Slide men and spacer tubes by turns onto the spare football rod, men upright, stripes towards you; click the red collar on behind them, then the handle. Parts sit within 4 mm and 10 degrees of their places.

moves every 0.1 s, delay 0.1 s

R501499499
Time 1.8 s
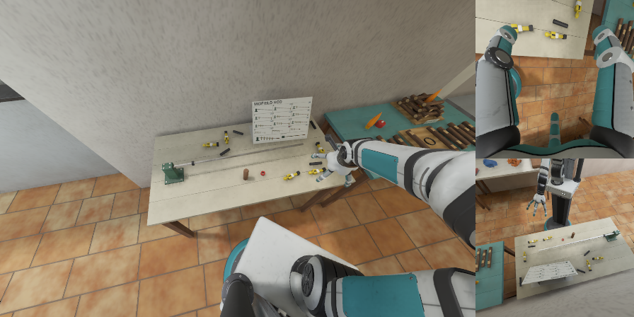C557 R607646333530589534582494443158t500410647i585472647m553573647r447573647l415472647e560528236

R508500496500503501500
R520502492500509503500
R531502489502517506500
R538501488503524509500
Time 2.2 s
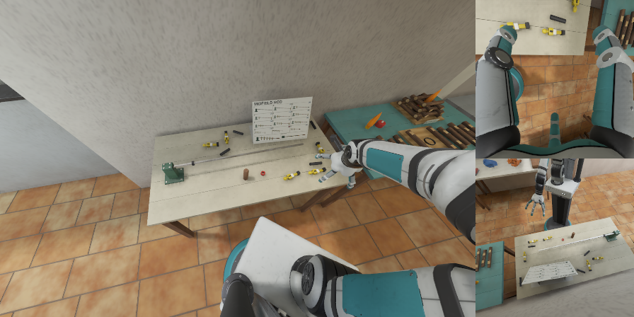C557 R613647331530590532577497436158t500410647i585472647m553573647r447573647l415472647e561528237

R542501487505529511500
R544501486506531512500
R543504485507532513500
R541506485507532513500
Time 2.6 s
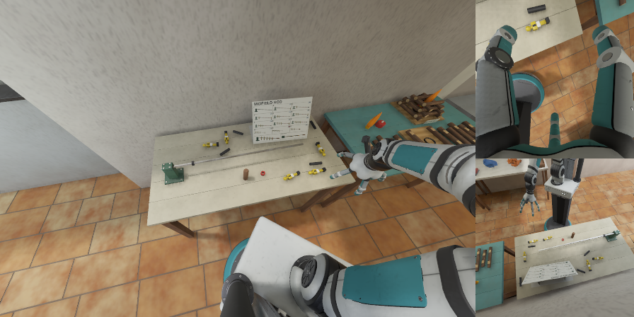C557 R630648326526593527543514411158t500410647i585472647m553573647r447573647l415472647e565529242

R538510484507531514500
R535513483507531514500
R532516484506530514500
R529516485505527514500
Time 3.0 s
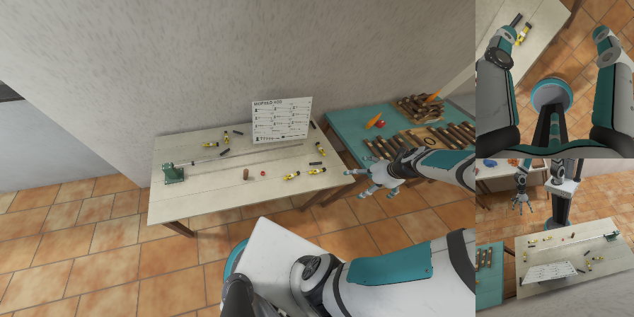C557 R645653319518595526494528404158t500410647i586472647m553573647r447573647l415472647e574531247

R527514486504521512500
R524510487503514507500
R516506491502508503500
hold
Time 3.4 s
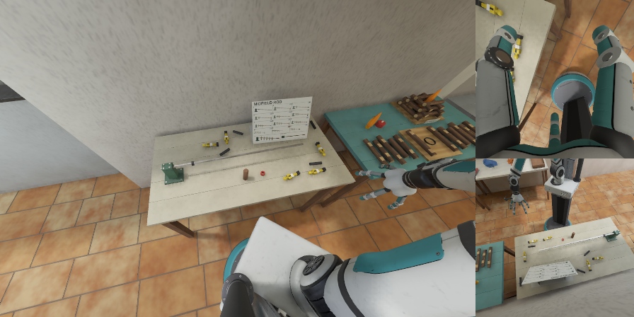C557 R655658314511596527465529411158t500410647i586472647m553573647r447573647l415472647e584534251

hold
R499499499
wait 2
R500498498
hold
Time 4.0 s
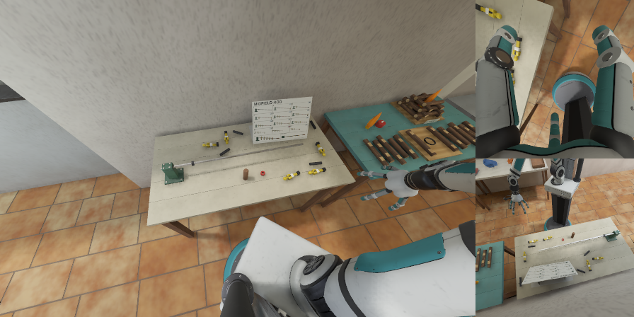C557 R657659314511596527462530412158t500410647i586472647m553573647r447573647l415472647e585534251

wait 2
Ri502499499l498499499
Ri510497495l490497495
Ri519494489l481494489
Ri518494489l482494489
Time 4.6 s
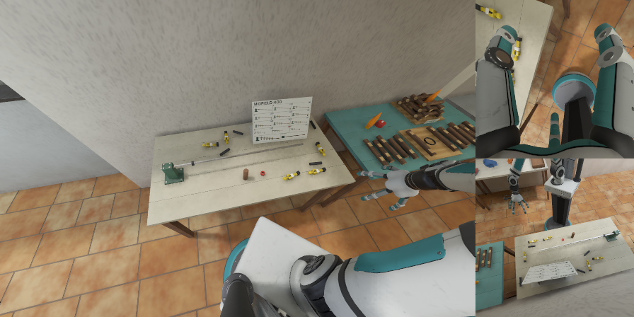C557 R657659313511596527462530412158t500410647i588471646m553573647r447573647l412471646e585534251

Ri516495489l484495489
Ri512496490l488496490
hold
Ri505499496l495499496
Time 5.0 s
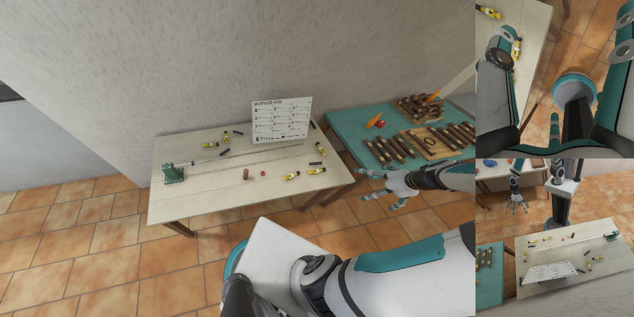C557 R657659313511596527462530412158t500410647i609464632m553573647r447573647l391464632e585534251

Ri502500499l498500499
Ri501500500l499500500 B502503500
B507511500
B513523500
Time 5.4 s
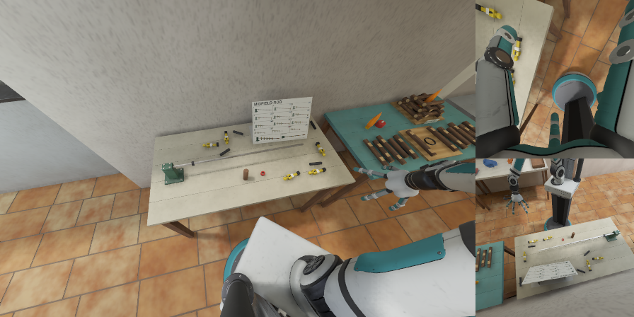C556 R657659314511595528462530412158t500410647i613464629m553573647r447573647l387464629e585534251

B519534500
B524544500
B529551500
B531555500
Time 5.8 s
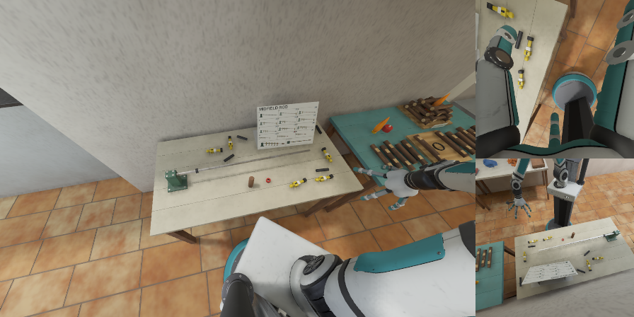C557 R656659314511595528462530412158t500410647i613464629m553573647r447573647l387464629e586534249

B532556500
B531555500
B530551500
B526545500
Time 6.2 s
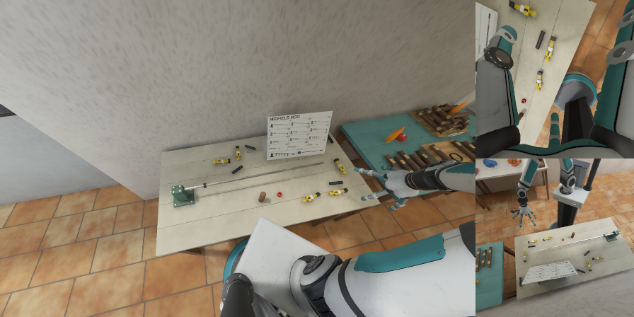C557 R657659313511596527462530412158t500410647i613464629m553573647r447573647l387464629e585534251

B521537500
B515527500
B509516500
hold
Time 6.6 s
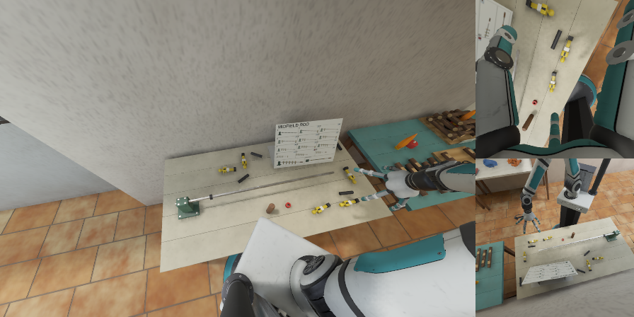C557 R657658313512596527462530412158t500410647i613464629m553573647r447573647l387464629e586534249

hold
hold
hold
hold
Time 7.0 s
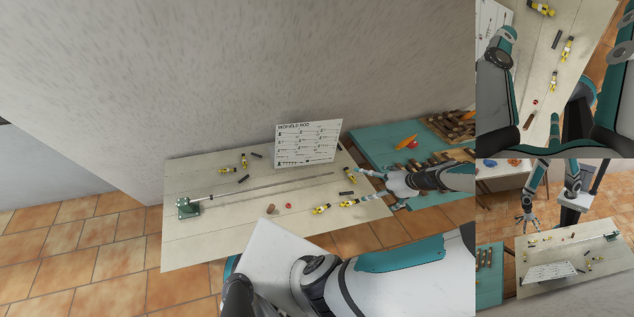C557 R657659313511595527462530412158t500410647i613464629m553573647r447573647l387464629e585534251

hold
hold
hold
R500500499
R500503499e500504500
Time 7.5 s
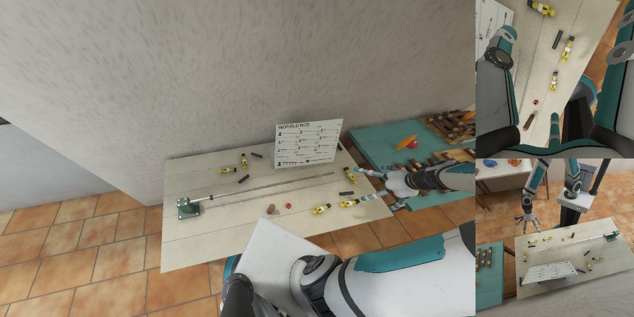C557 R657659313511596527462530412158t500410647i613464629m553573647r447573647l387464629e585534251

R499509499e500510500
R499514499e499516499
R500519499e500520500
R500524499e502522501
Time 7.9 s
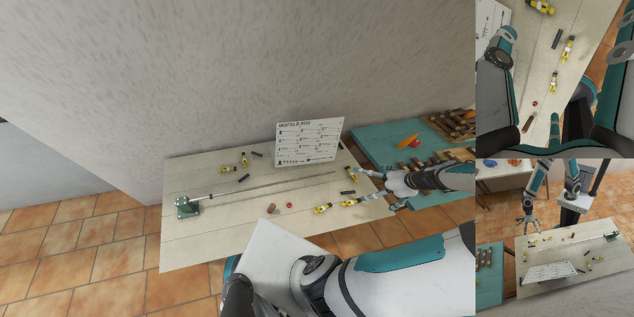C557 R657659314511596527462530412158t500410647i613464629m553573647r447573647l387464629e585533251

R500525498e502522502
R500523499e502522501
R500521499e500521500
R499520499e500521500
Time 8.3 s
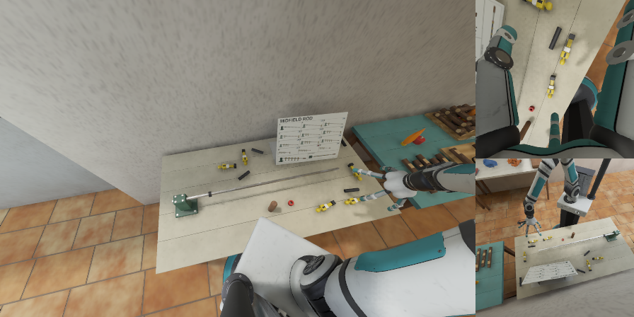C557 R657661313511596527462529412158t500410647i613464629m553573647r447573647l387464629e586535252

R499519499e499520499
R500519499e500521500
R500519499e499521500
R500520499e500521500
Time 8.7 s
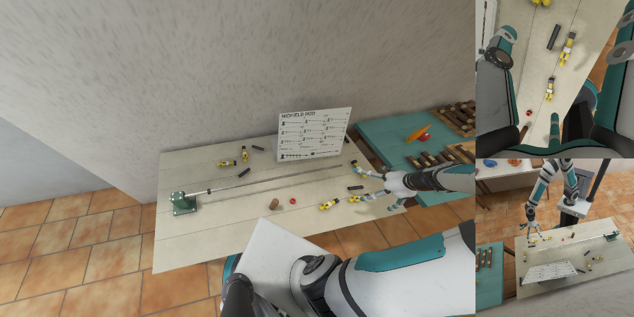C557 R657660314511596527462530412158t500410647i613464629m553573647r447573647l387464629e586535252

R499520499e500521500
R499520499e500521500
R500520499e500521500
R500519499e500521500
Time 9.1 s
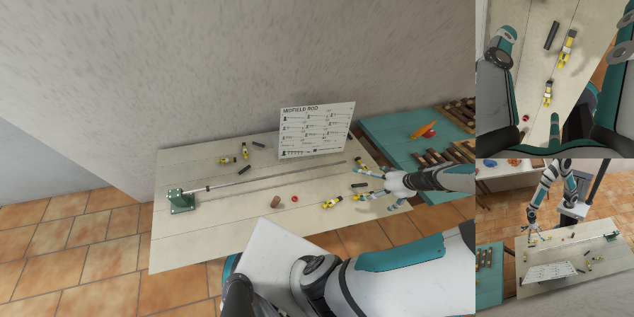C557 R657660314511596527462530412158t500410647i613464629m553573647r447573647l387464629e586535252

R500520499e500521500
R500520499e500521500
R499520499e500521500
R499519499e499520499
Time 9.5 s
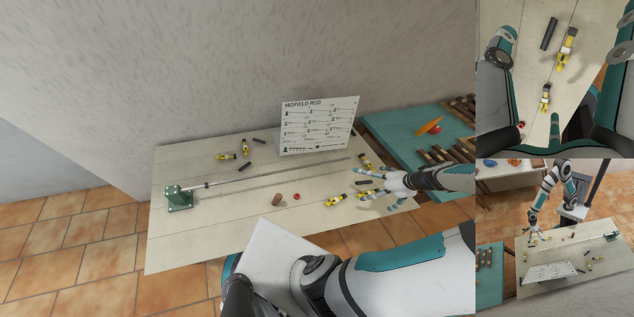C557 R657660314511596527462530412158t500410647i613464629m553573647r447573647l387464629e586534252

R500517499e498520499
R500512499e497518498
R500506499e497510498
hold
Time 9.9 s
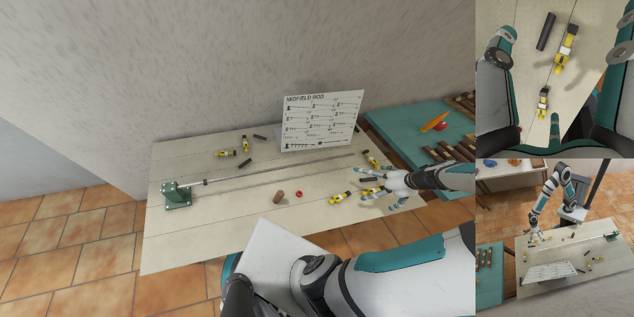C557 R657659314512595527462530412158t500410647i613464629m553573647r447573647l387464629e585534251

hold
hold
hold
hold
Rt500504500m498497500r502497500
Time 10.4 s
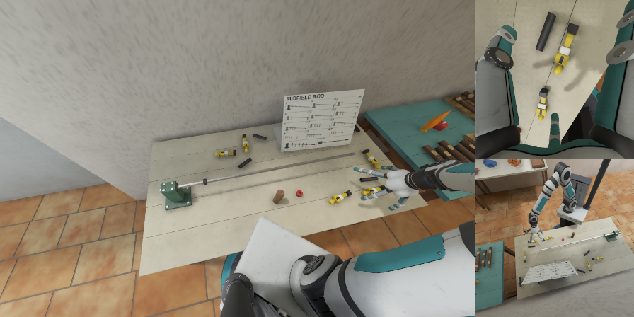C557 R657659314511595527462530412158t500410647i613464629m553573647r447573647l387464629e585534251

R499499498t500507500m496494500r504494500
Rt500510500m494492500r506492500
Rt500510500m494492500r506492500
Rt500509500m494492500r506492500
Rt500507500m494491500r506491500
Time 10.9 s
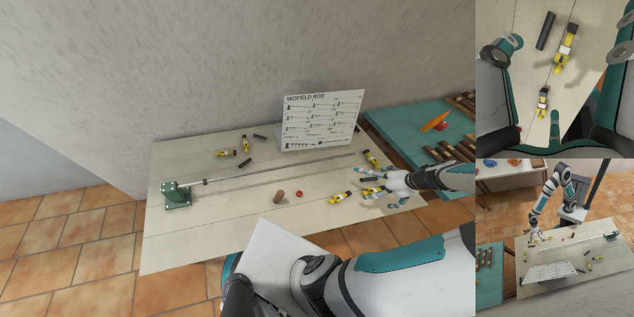C557 R657659313511596527462530412140t500422647i613464629m546563647r454563647l387464629e585534251

Rt500505500m494491500r506491500
Rt500505500m494491500r506491500
Rt500506500m493491500r507491500
Rt500507500m493491500r507491500
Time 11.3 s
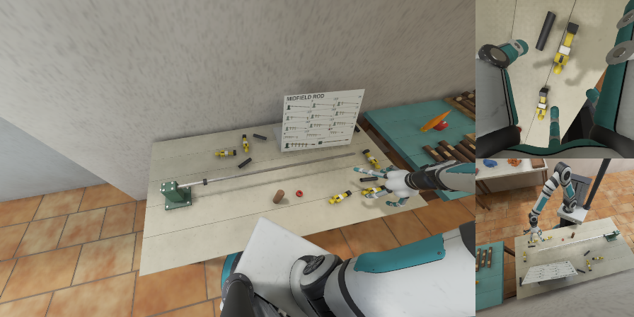C557 R657659313511596527462530412119t500429647i613464629m539553647r461553647l387464629e585534251

Rt500508500m493491500r507491500
Rt500508500m493491500r507491500
Rt500508500m493491500r507491500
Rt500508500m493490500r507490500
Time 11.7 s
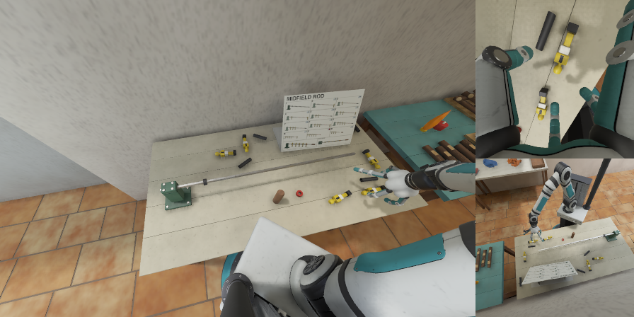C557 R657659313511596527462530412095t500439647i613464629m531543647r469543647l387464629e585534251

Rt500508500m493490500r507490500
Rt500509500m493490500r507490500
Rt500510500m493490500r507490500
Rt500511500m493490500r507491500
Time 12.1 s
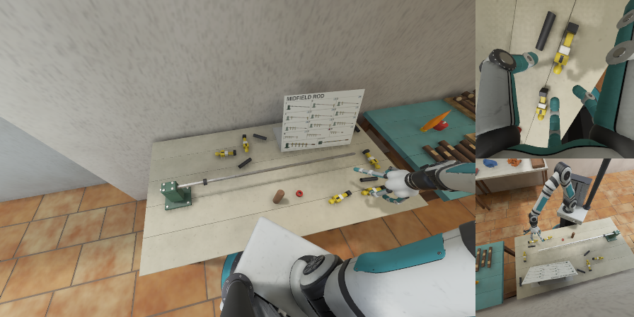C557 R657659313511596527462530412070t500449647i613464629m523532647r477532647l387464629e585534251

Rt500512500m496495500r504495500
Rt500512499m497496499r503496499
Rt500512499
Rt500503499m498497499r502497499
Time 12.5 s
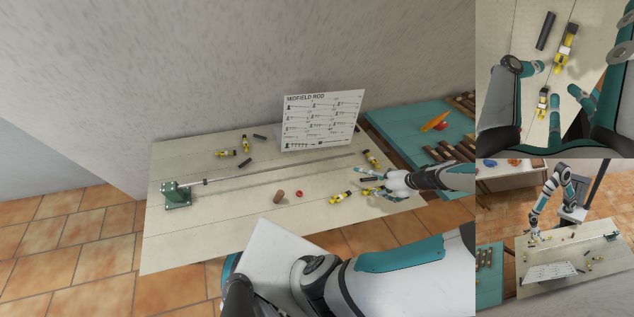C557 R657659313511596527462530412049t500463647i613464629m518525647r482525647l387464629e585534251

Rt500510496i498500502m493491496r507490496l502500502
Rt500501500i500499500m500499500r500499500l500499500
Rt500502501m501502501
Rt500500502i501500499r497505502l499500499
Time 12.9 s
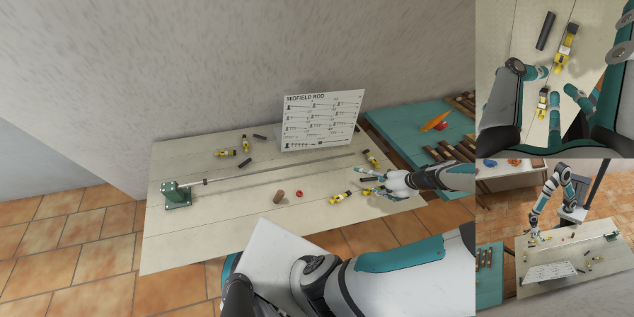C557 R657659313511596527462530412036t500470645i612463630m514520645r486520645l388463630e585534251

Rt500504499i500501500m498497499r502498499l500501500
Rt500513494i497501503m493490495r507490495l503501503
R499499499t500500501i502499498m501501500r499501500l498499498
Rt500497502
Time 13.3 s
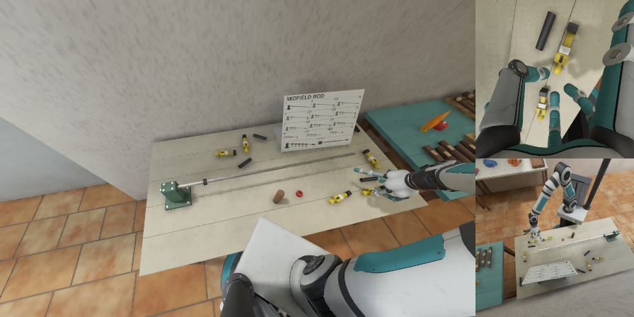C557 R657659313511596527462530412028t500477643i610465632m513517644r487517644l390465632e585534251

R499499499i503499497r495507503l497499497
R499499499
R499498499
R499498499
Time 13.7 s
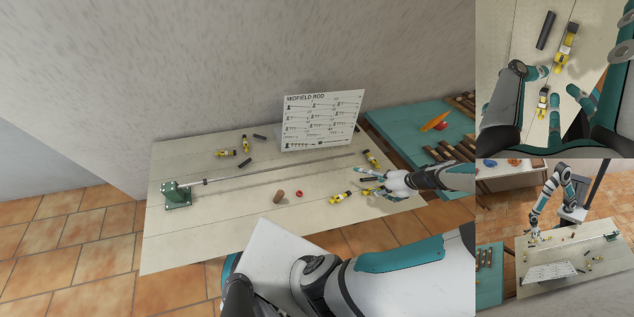C557 R656658313511596527462530412041t500471646i612463630m517523646r483523646l388463630e585534251

hold
R499499499
R499498499
hold
R499499499
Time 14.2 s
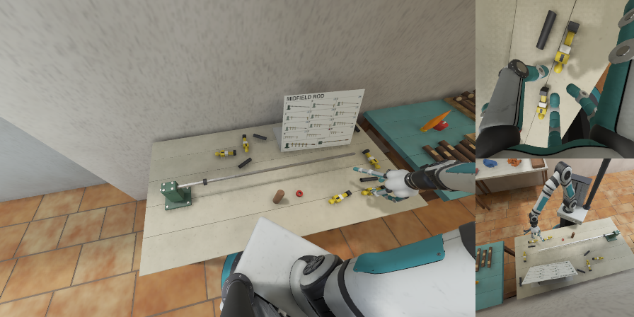C557 R656658313511596527462530412042t500471646i613463629m517523646r483523646l387463629e584534251

R498499498
hold
R499498499
R499498499
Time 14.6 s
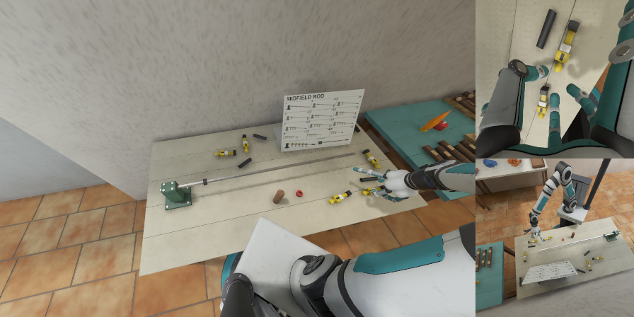C557 R656658313511596527462530412042t500471646i613463629m517523646r483523646l387463629e584534250

R499498499
hold
R499499499500500499500
R500500500
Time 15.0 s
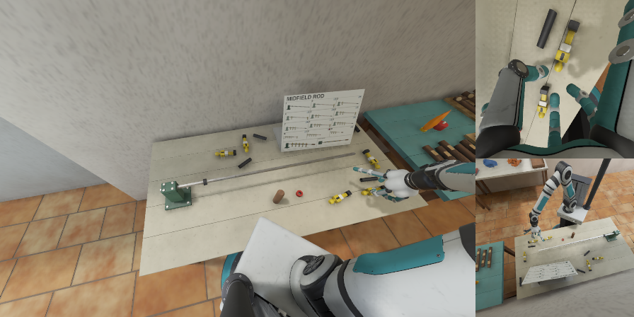C557 R655657313512595527462530412042t500471646i613463629m517523646r483523646l387463629e584534250

R500500500500500500500
hold
R500500499
hold
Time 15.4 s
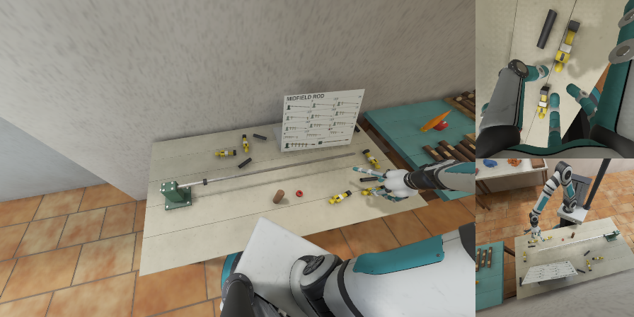C557 R655658313512595527462530412042t500471646i613463629m517523646r483523646l387463629e584534250

R500500499
hold
R500500500
hold
R500500499
R501500499
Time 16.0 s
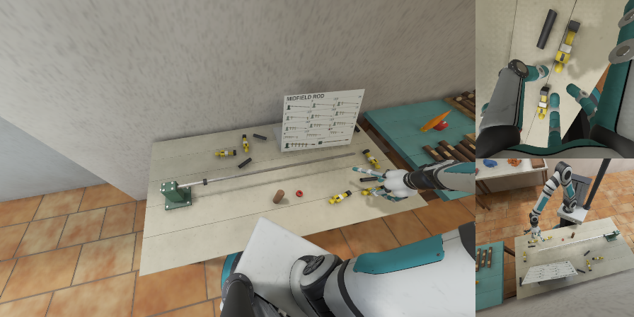C557 R656658313512596527462530412042t500471646i613463629m517523646r483523646l387463629e584534251

hold
hold
R500500499
hold
hold
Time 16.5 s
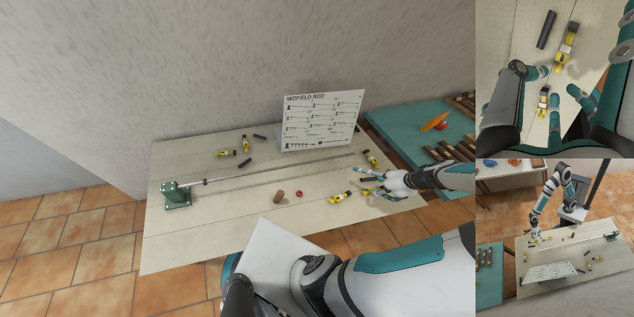C557 R656658313512595527462530412042t500471646i613463629m517523646r483523646l387463629e584534251

hold
R499500499
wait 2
R500500500
hold
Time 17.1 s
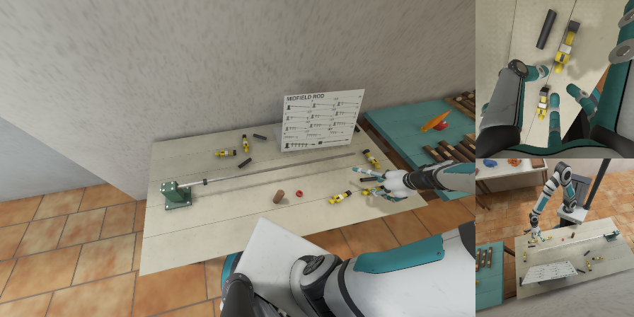C557 R656659314512595527462530412042t500471646i613463629m517523646r483523646l387463629e584534251

R500499499
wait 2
R499512500
R498526500499500501500
R498538501
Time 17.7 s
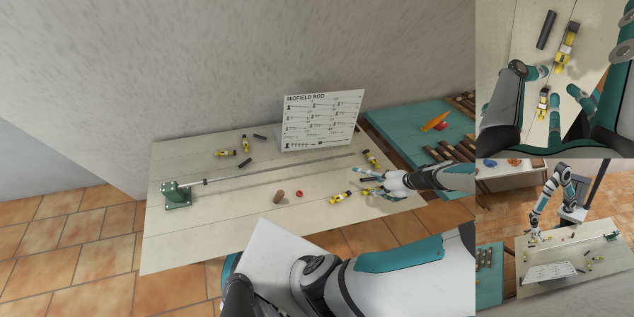C557 R656661314512595527462530412042t500471646i613463629m517523646r483523646l387463629e586535252

R499541503
R499535502
R500525501
R500512500
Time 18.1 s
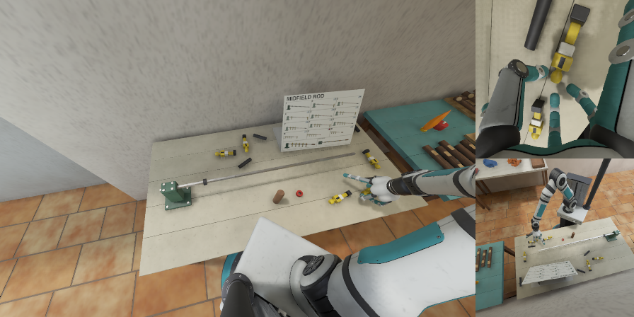C557 R655676315511596526462528412042t500471646i613463629m517523646r483523646l387463629e594540259

hold
R500499499
hold
Rt500501500m499499500r501499500
R500500500t500505500m498497500r503496500
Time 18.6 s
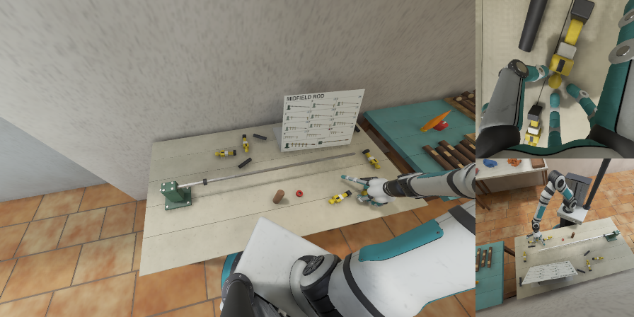C557 R656680315511596526462528412042t500471646i613463629m517523646r483523646l387463629e596542260

R500500500501500499500
Rt500505500m497496500r503496500
R499500499t500505500m497496500r503496500
Rt500508500m495494500r505494500
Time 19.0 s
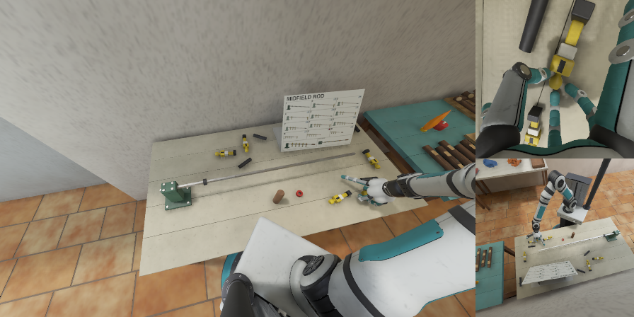C557 R656681315512596527462529412033t500476646i613463629m515521646r485520646l387463629e596542260

R500500499t500510500m494492500r506492500
R500500499t500505500m497496500r503496500
Rt500499500m500499500r503495500
Rt500507496i499500501m497494496r503495497l501500501
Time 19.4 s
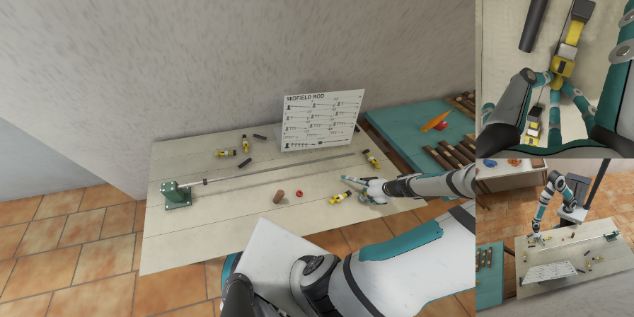C557 R656681315512596527462530412020t500482647i613463629m511516648r490514647l387463629e597542260

Rt500517489i495502504m491487491r508488491l505502504
Rt500525484i494502505m487482487r512484487l506502505
R500498499500501501500t500521487i494502505m489485490r510487490l506502505
R501489501503504502500i494502505m489485490l506502505
R503481504506508503500i494502505m489484489l506502505
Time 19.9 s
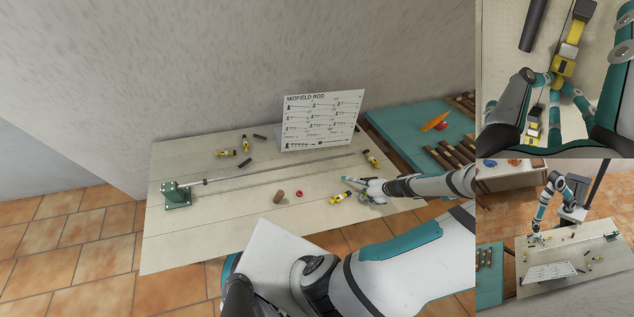C557 R656681315511596527462529412016t500485646i607465634m511515646r491512646l393465634e597542260

R504477507509514507500i494502504l506502504
R505476510511519511500i494502504l506502504
R508475513514523513500i494502504l506502504
R509474517515524513500t500522486i493502504m488482487r511486489l507502504
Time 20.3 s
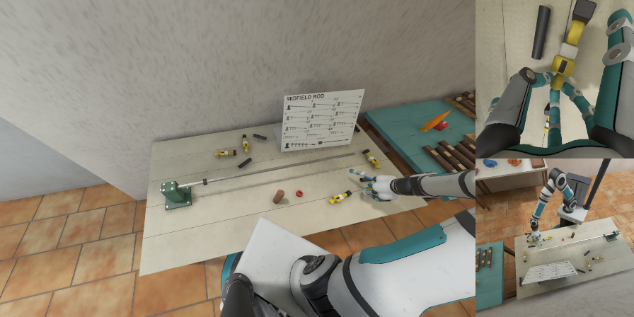C557 R657672319508593536443534425016t500485646i600467639m511515646r491512646l400467639e594539257

R510474520516524513500t500524484i493502504m486480485r513484487l507502504
R510475523517524513500t500527481m485478483r514482485
R510477525518524513500i495502502l505502502
R510478527518523514500
